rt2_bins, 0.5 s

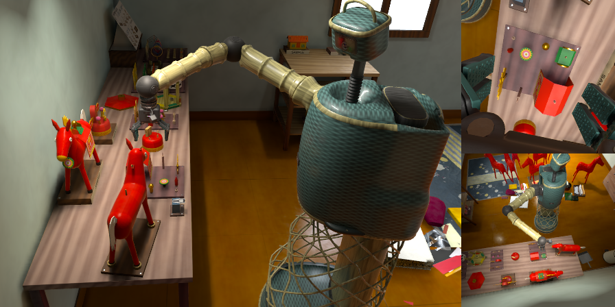R 798 -141 262, -1 2 -100, 99 14 -1, 112. Base. Camera 408 1312 1153, 3 -84 -54, -100 -7 4

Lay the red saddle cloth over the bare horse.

0 184 74 75 125 127 132 0 128 128 128
